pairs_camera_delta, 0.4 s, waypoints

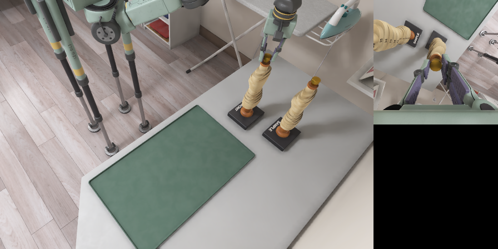R 279 -238 877, -3 56 83, -95 -27 15, 26. Base. Camera 937, 4 -56 -83

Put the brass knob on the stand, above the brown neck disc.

position x=+0 y=-2 z=+1 rotation rx=-1.5 ry=+29.3 rz=+44.1 grip=-8 | base forward=+0 left=+0 turn_left=+0.0
